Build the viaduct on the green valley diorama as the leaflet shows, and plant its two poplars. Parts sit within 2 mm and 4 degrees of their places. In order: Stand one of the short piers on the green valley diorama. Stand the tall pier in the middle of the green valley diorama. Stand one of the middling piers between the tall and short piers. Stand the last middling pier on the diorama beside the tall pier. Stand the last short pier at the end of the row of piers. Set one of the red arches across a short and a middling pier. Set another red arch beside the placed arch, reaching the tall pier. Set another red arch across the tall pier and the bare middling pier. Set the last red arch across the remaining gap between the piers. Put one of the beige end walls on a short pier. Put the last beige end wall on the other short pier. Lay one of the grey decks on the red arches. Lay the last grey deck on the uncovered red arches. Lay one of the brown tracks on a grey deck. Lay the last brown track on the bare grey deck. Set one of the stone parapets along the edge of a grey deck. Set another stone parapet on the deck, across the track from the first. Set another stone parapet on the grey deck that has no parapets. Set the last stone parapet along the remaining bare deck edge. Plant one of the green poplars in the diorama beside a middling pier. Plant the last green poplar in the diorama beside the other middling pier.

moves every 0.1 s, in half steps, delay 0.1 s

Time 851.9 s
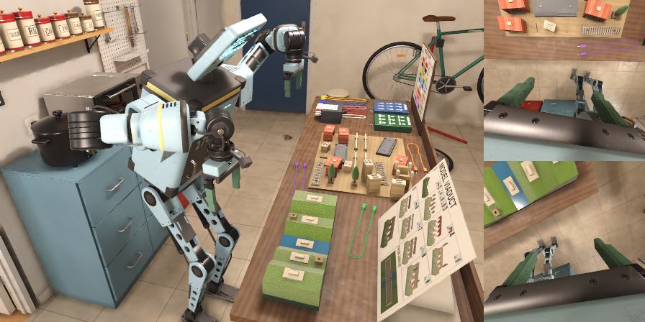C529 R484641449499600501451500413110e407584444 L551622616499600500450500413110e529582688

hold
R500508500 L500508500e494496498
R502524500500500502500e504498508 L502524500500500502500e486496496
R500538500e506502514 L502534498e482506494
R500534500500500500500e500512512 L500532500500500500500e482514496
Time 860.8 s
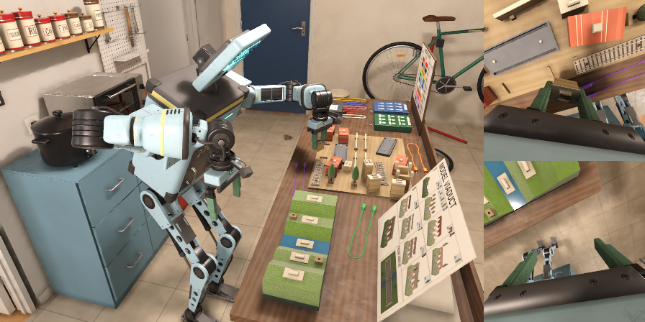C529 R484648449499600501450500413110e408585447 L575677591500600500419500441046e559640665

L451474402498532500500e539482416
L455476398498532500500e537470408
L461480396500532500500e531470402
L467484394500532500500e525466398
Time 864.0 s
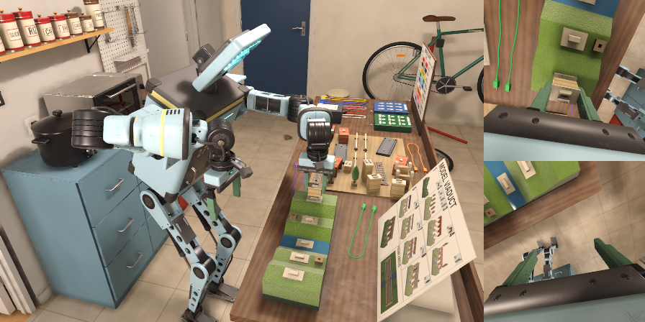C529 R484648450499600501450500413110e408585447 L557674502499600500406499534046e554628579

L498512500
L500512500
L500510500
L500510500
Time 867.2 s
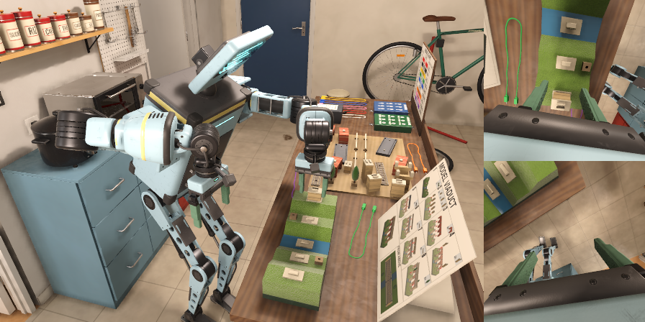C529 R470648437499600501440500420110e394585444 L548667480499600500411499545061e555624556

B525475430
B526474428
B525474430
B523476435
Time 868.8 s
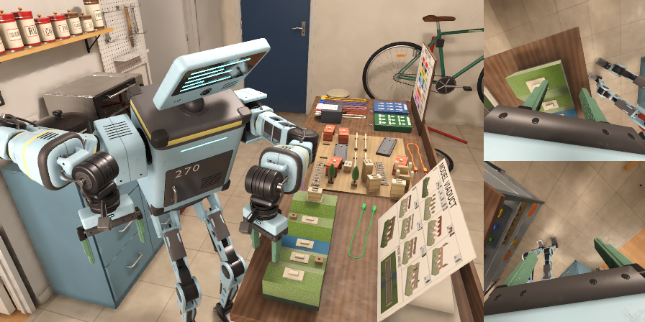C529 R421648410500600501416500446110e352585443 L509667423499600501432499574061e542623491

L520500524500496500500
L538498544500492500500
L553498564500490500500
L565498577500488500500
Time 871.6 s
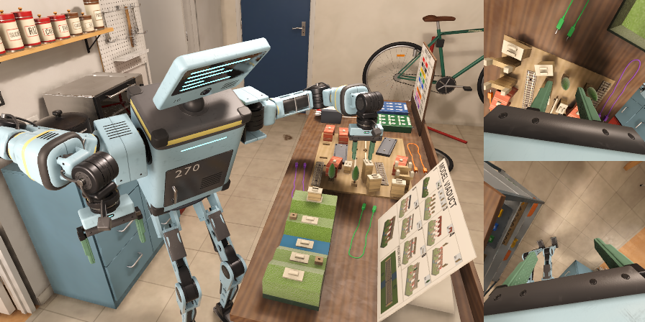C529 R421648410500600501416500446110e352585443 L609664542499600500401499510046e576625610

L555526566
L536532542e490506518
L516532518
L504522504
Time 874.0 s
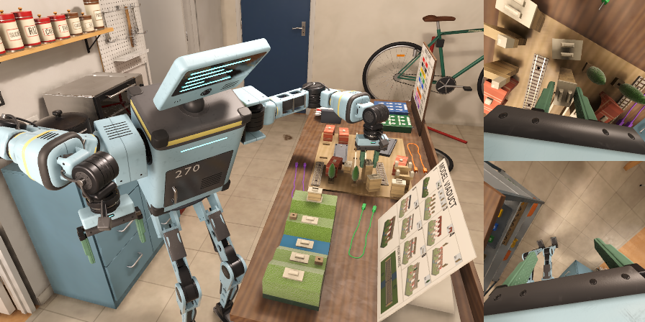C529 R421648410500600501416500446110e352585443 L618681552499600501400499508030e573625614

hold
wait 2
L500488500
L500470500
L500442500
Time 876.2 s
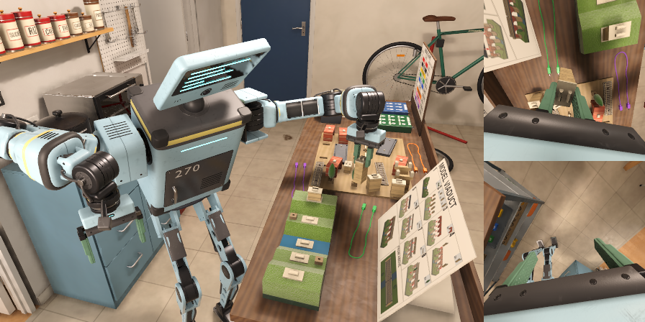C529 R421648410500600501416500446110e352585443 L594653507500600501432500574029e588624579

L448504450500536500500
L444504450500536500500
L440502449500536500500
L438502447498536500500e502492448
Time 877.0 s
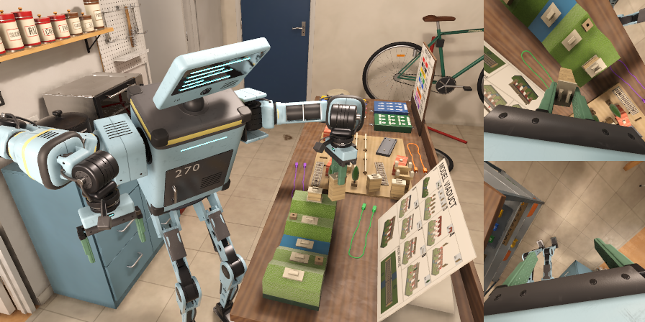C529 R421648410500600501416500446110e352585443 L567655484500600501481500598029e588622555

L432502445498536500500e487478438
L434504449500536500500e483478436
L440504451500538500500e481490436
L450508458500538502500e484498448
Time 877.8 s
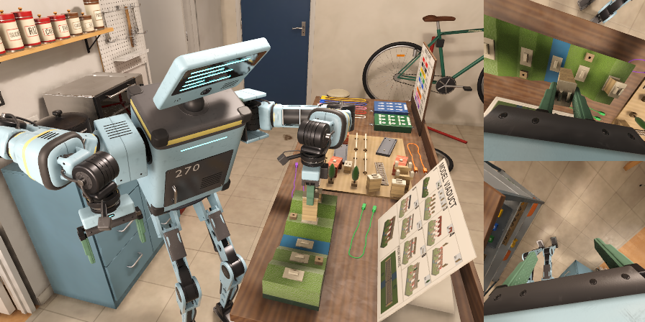C529 R421648410500600501416500446110e352584443 L544660465500600500531500595029e581620531

L462558468
L478554482
L492538494
L500522500
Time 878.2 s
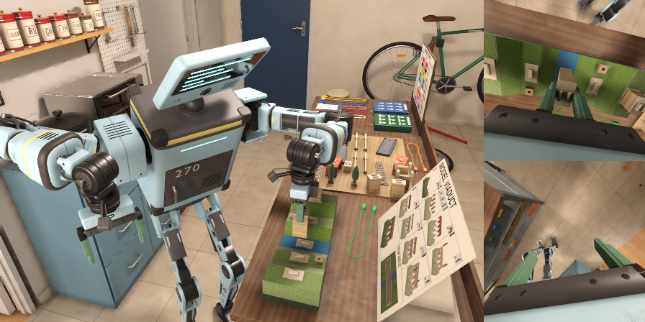C529 R421648410500600501416500446110e352584443 L538670461500600500534500594029e578625526

L500512502
hold
hold
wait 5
L508502498
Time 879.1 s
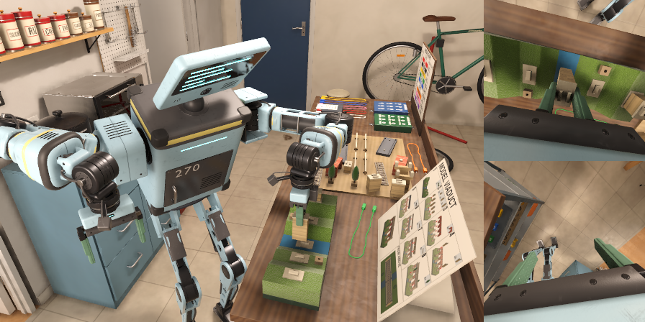C529 R421648410500600501416500446110e352584443 L538672461500600500534501594029e579626526

L516504496502500498500
L518508496
L514508496502500500500
L510510498
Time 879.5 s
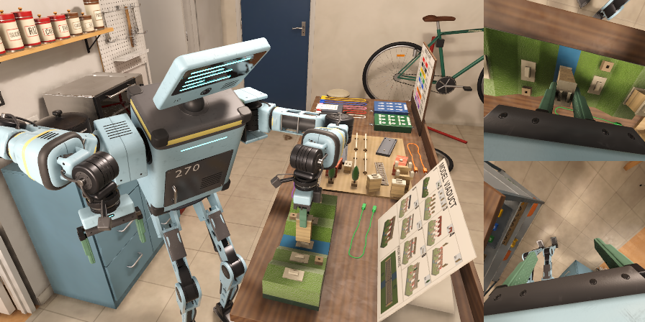C529 R421648410500600501416500446110e352584443 L542673460501600501533499594029e579627527

L504512500
L500512500
L500512500
L500510500
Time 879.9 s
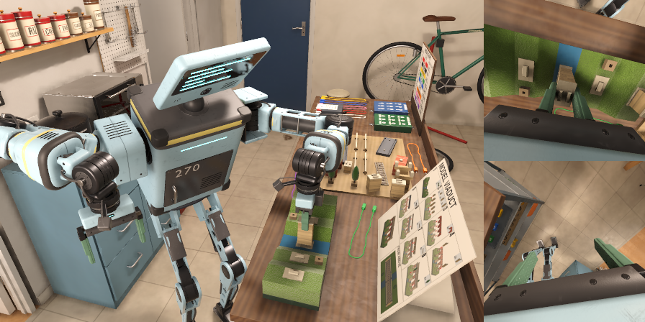C529 R421648410500600501416500446110e352584443 L542676460500600501533499594029e579628527

L500508500
L500504500
hold
hold
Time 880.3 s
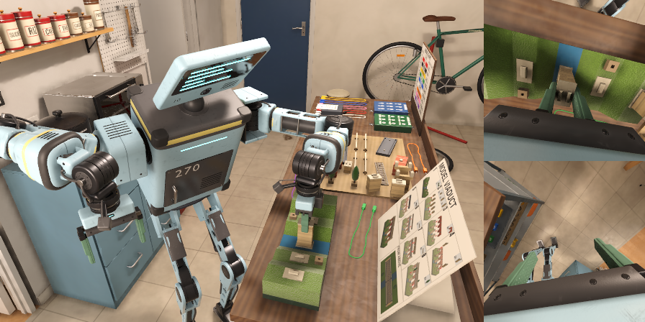C529 R421648410500600501416500446110e352584443 L542677460500600501533499594029e579629527

L500500500500500500515
hold
hold
hold
L500494500
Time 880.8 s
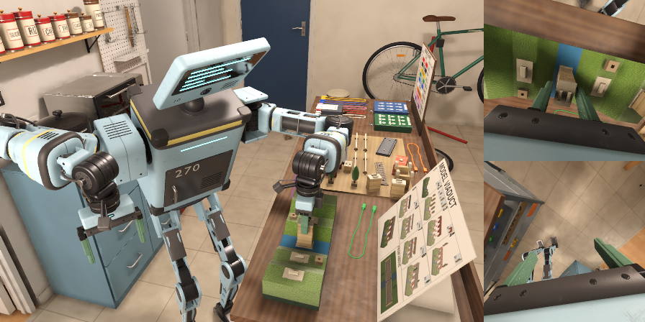C529 R421648410500600501416500446110e352584443 L542677460500600501533499594044e579629527

L500482500e502484502
L506462506
L516440518
L534436536500498500500
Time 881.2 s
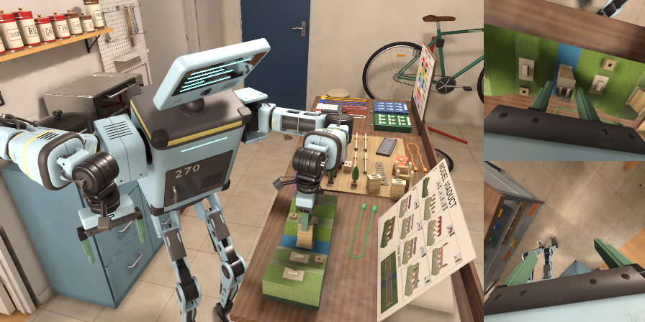C529 R421648410500600501416500446110e352585443 L543672461500600501533499594044e580625529

L556454556500492500500
L573476569500486500500
L579494577500486500500e529500594
L579504577500486500500e523500596
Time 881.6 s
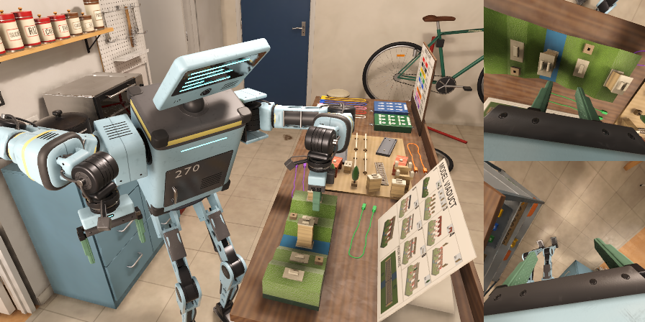C529 R421648410500600501416500446110e352585443 L556663473500600500527499596044e586623545

L577506577500486500500e517502598
L577508575500488500500
L579510575502488500500
L579510577502488500500
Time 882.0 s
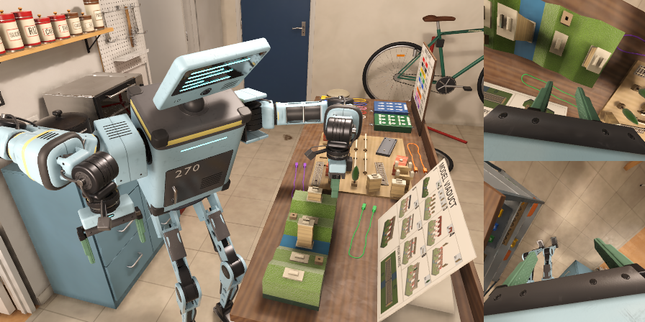C529 R421648410500600501416501446110e352585443 L573665490500600500518500598044e589624566

L579508577500488500500
L577508577500488500500
L577508577500488500500
L579508575500488500500
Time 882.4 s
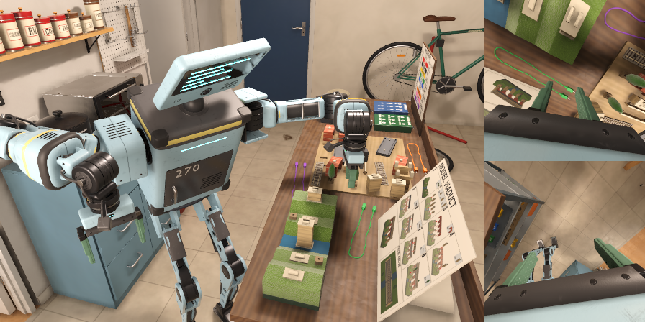C529 R421648410500600501416500446110e352585443 L590667506500600500509500600044e587626584

L579508575500486500500
L579512577500484500500
L577514575500482498500
L573522571500484498500
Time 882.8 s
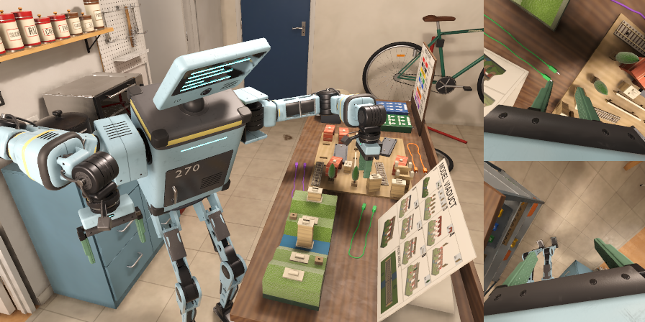C529 R421648410500600501416500446110e352585443 L607669523500600500497500600044e583626596

L565532563
L546538546502498500500
L524536524
L508528508
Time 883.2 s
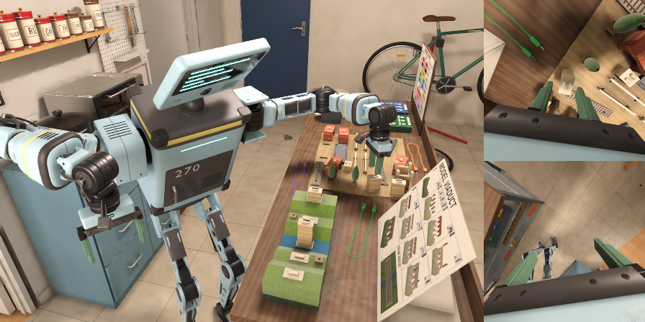C529 R421648410500600501416500446110e352585443 L619676534500600500492500600044e581627601

L502516502
L500506500
hold
hold
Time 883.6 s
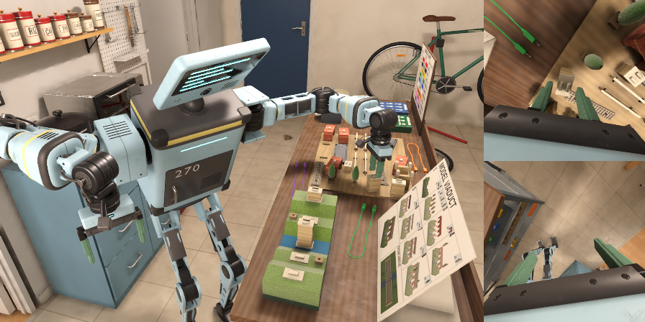C529 R421648410500600501416500446110e352585443 L619679535500600500492500600044e581627601

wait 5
L500510500
L500520500
L500530500
L500536500500502502500
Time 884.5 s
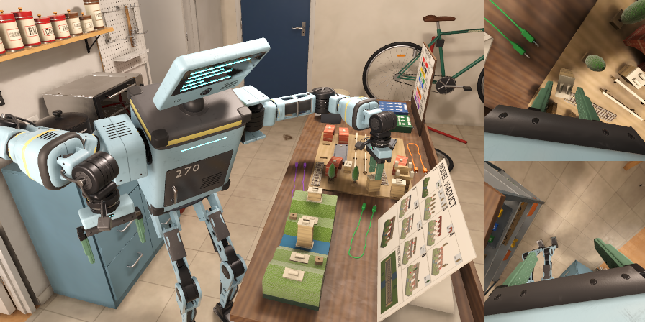C529 R421648410500600501416500446110e352585443 L619682535500600500492500600044e581627601

L500530500
L500518500
L500508500
hold
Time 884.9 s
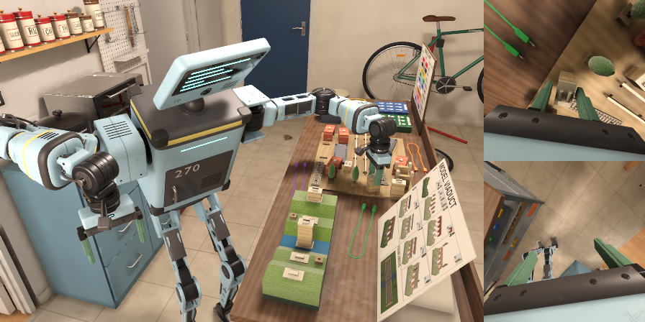C529 R421648410500600501416500446110e352585443 L619687535499600500493500600044e581628601

hold
L500500500500500500460
L500500500500500500460
L500500500500500500460
hold
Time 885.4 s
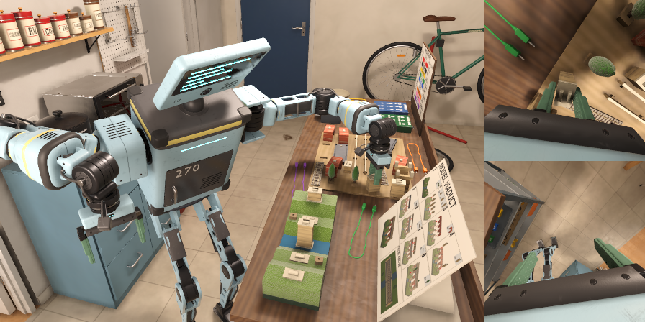C529 R421648410500600501416500446110e352585443 L619687535499600500493500600029e581628601

hold
hold
L500486500
L500470500
L498444498
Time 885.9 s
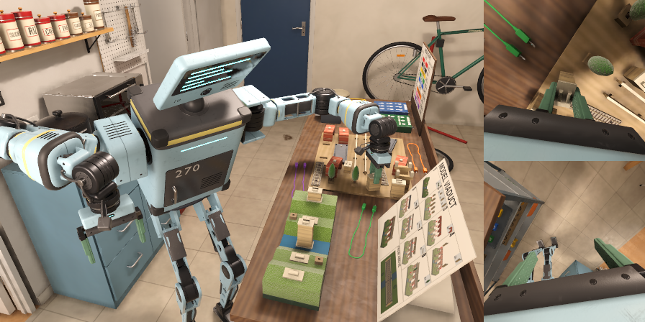C529 R421648410500600501416500446110e352585443 L619684535499600500493500600029e581628601

L492422496
L472412480
L450420464500502500500
L432438449500510500500e512490478
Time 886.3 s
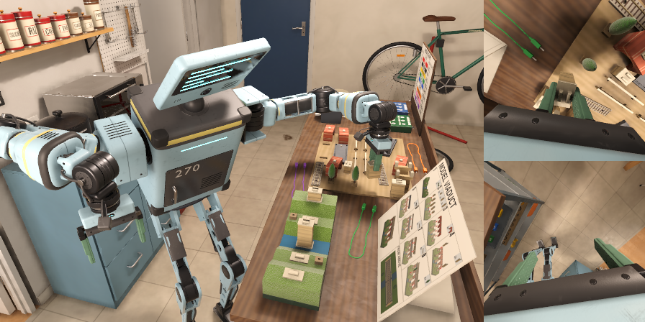C529 R421648410500600501416500446110e352585443 L614667531500600500493500600029e582626600

L421456441500518500500e514490470
L415472437500518500500e516492464
L413480437500516500500e518492454
L411480435500514500500
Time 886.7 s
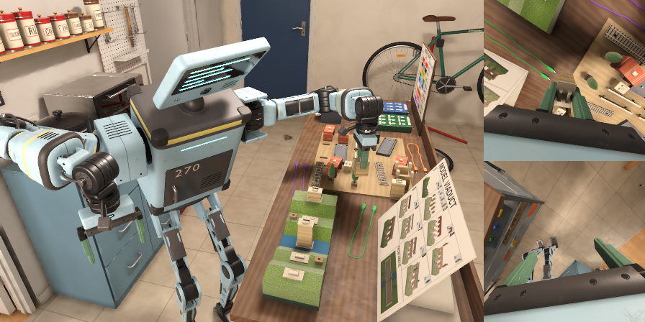C529 R421648410500600501416500446110e352585443 L596660518500600500506500600029e584624592

L411480435500514500500
L411482435498514502500
L413484435500514502500
L413482435500516500500e511484424
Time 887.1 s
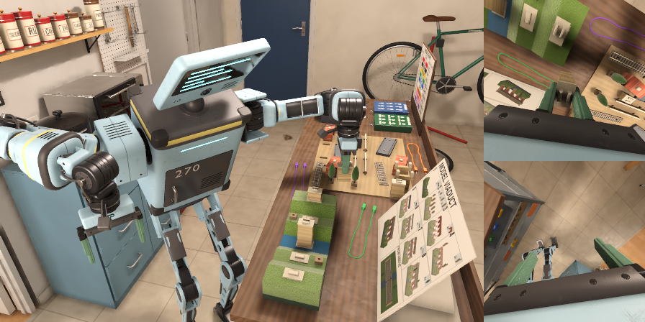C529 R421648410500600501416500446110e352585443 L577656504500600500516500599029e588623577

L411482435500516500500e505478418
L411484437500516500500
L413492437498518500500
L417518439500516500500
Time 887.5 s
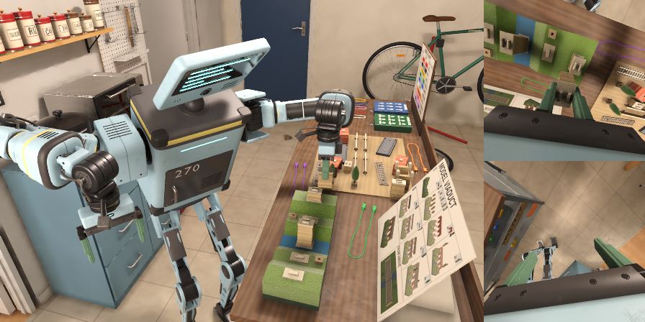C529 R421648410500600501416500446110e352585443 L558653490501600500529500596029e588619558

L426540445500510500500
L452566464
L480578484e500530488
L496566496e502522504
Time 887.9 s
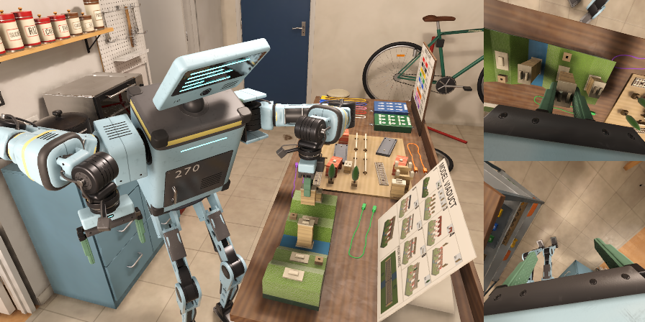C529 R421648409500600501416500446110e352585443 L546666482501600500533499594029e586624547

L500544500
L500524500
L500512500
hold
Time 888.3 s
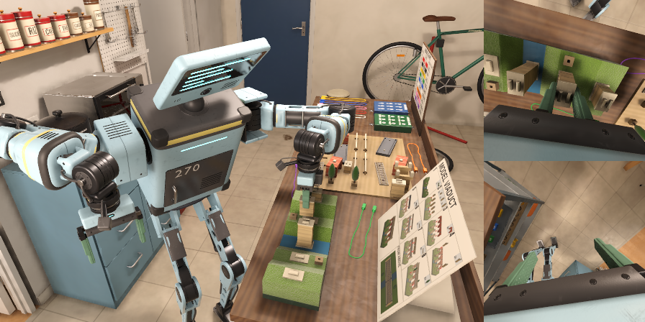C529 R421648410500600501416500446110e352584443 L546672482501600500533500595029e586626547

hold
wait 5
L506502498500502502500
L514504496
L514508496500502502500
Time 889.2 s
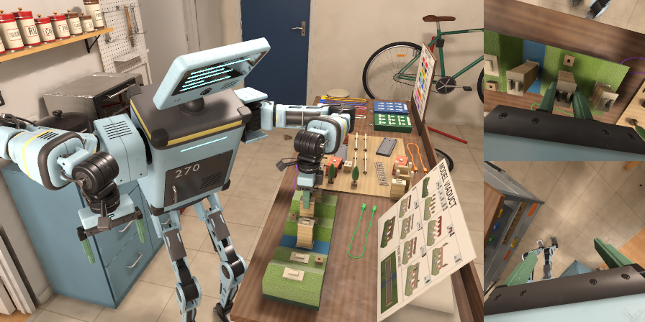C529 R421648410500600501416500446110e352584443 L547673482500600500533500594029e587626548

L510510498498502502500
L506510498
L502510500
L500512500
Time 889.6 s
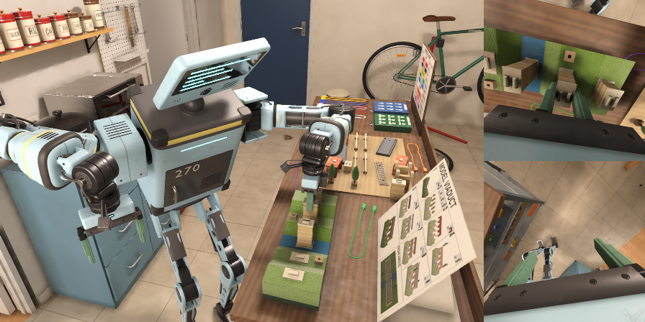C529 R421648410500600501416500446110e352584443 L549675481499600499534501594029e587628549

L500512500
L500510500
L500510500
hold
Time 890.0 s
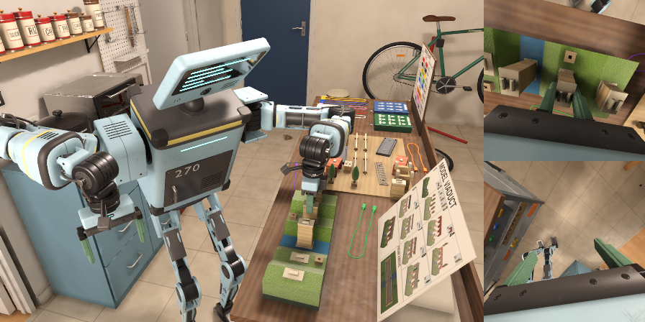C529 R421648410500600501416500446110e352584443 L549677481499600499534501594029e587629549

hold
hold
L500502500500500500515
hold
hold
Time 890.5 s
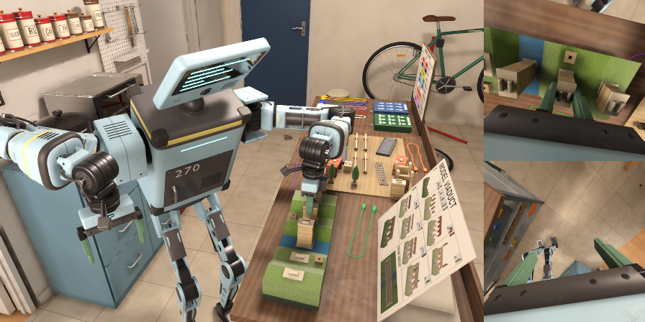C529 R421648410500600501416500446110e352584443 L549678481499600499534501594040e587629549

hold
L500492500
L500480500
L508462502
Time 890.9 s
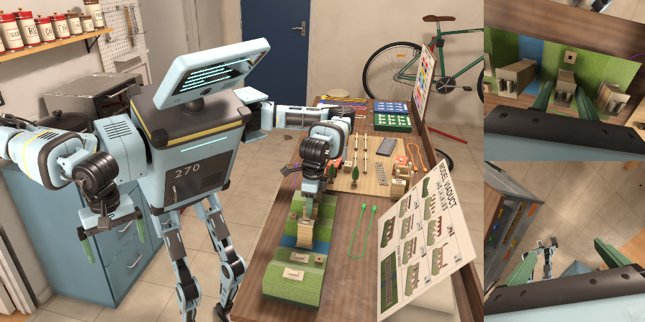C529 R421648410500600501416500446110e352584443 L549677481499600499534501594044e587628549

L520442508
L534438518500496500519
L550456526502490500500
L554476526502480500500
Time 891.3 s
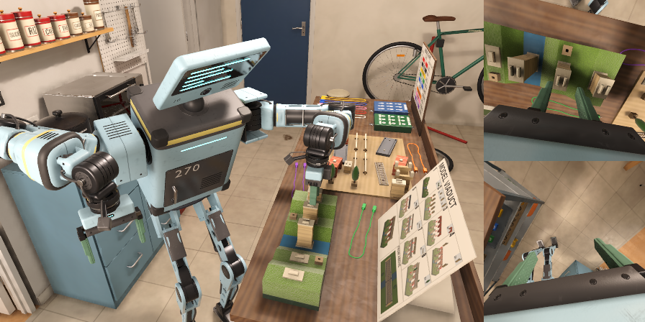C529 R421648410500600501416500446110e352584443 L555665484499600499532501595054e588624554

L544488522500472500500
L540494520500466500500e502492532
L544500522500464500500
L554502526500464498500
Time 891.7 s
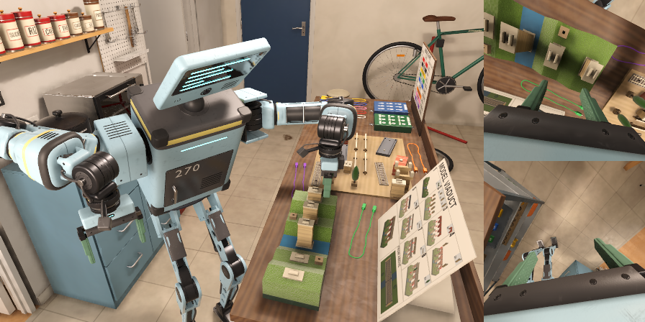C529 R421648410500600501416500446110e352585443 L565663488499600500511501599063e588623562

L564506531500464498500
L570506535500464500500
L572508535500464500500
L572506535500464500500
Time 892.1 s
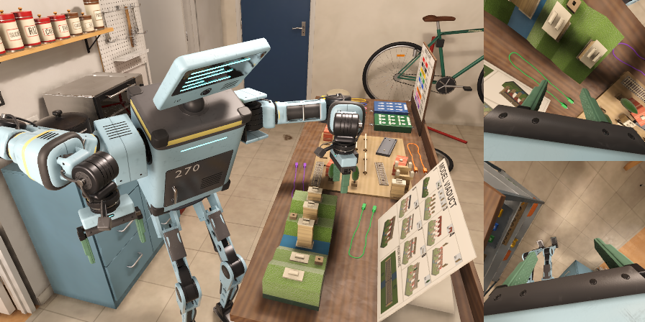C529 R421648410500600501416500446110e352585443 L579664495499600499484501599063e588625572

L570506535502464500500
L570506535502464500500
L572508533500464498500e496496528
L572508535500464498500
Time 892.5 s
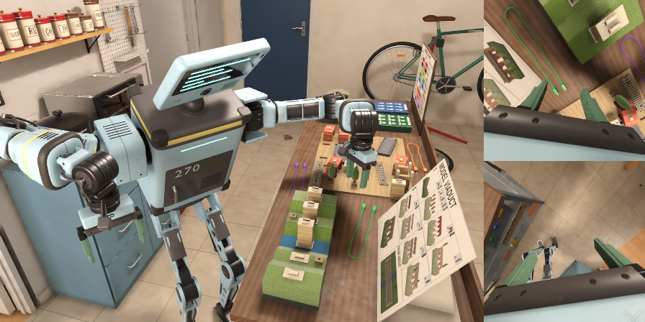C529 R421648410500600501416500446110e352585443 L594666503499600500458500591063e588625579

L570506535500464498500
L570506535500464500500
L572506535500464500500
L570506533502464498500
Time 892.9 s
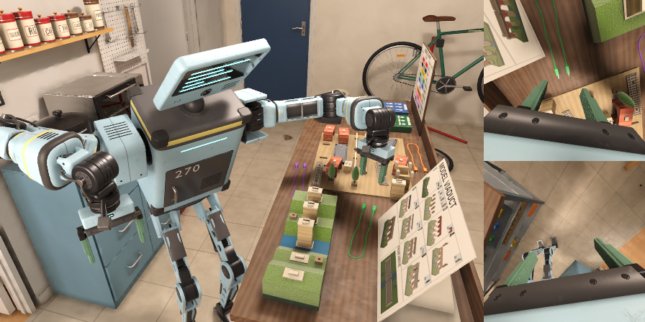C529 R421648410500600501416500446110e352585443 L610667510499600500435500576063e587625583

L566508533502464498500
L558508530500464500500
L548506524500464500500
L540506520500466498500
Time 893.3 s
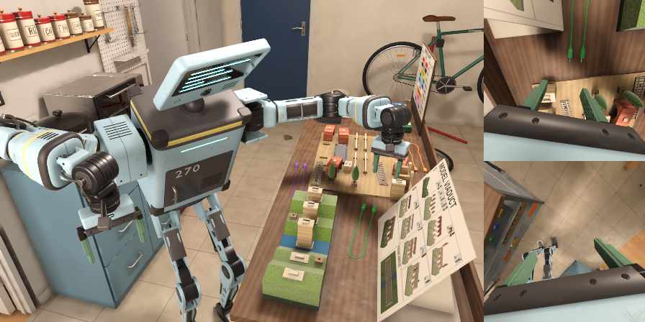C529 R421648410500600501416500446110e352585443 L623669517499600500417499556063e587626583

L536508518500466498500
L542516520500474500500
L554530526500488500500e502496492
L550538526e502500492
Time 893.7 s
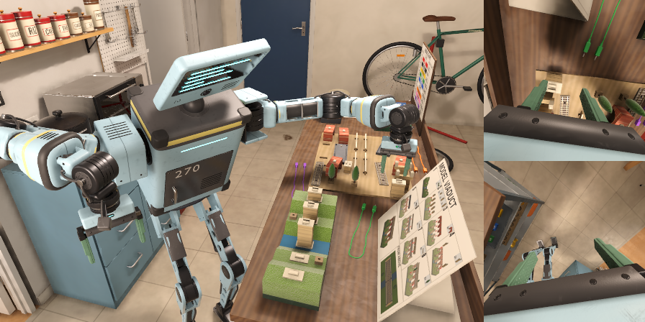C529 R421648410500600501416500446110e352585443 L632671521499600500407499537063e587626582

L528534514
L508528504
L502516500
hold
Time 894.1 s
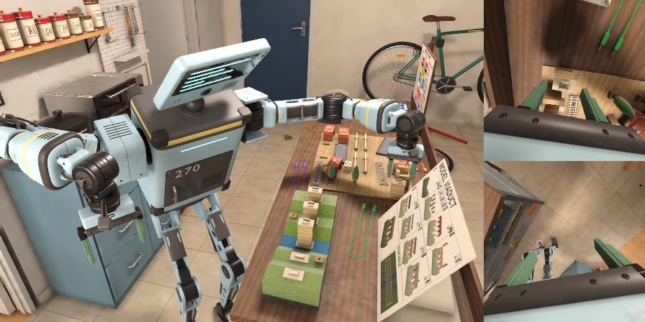C529 R421648410500600501416500446110e352585443 L638678524500600500407500537063e587627581

hold
hold
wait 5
L500510502
L500520502
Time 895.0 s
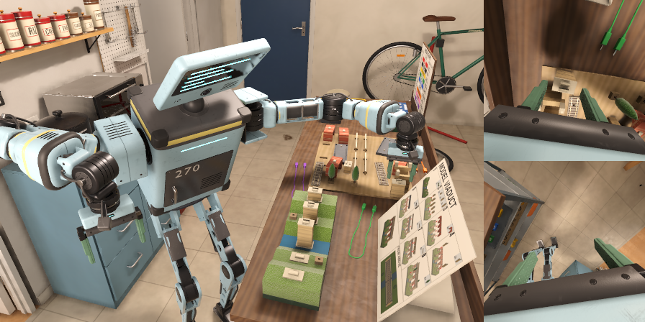C529 R421648410500600501416500446110e352585443 L638679524500600500407500537063e587628582

L500532502
L500536502
L500528502
L500518500
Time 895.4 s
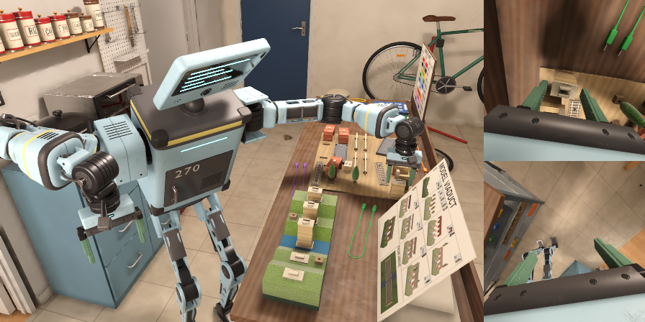C529 R421648410500600501416500446110e352585443 L638685524500600500407500537063e587629582

hold
hold
L500500500500500500460
L500500500500500500460
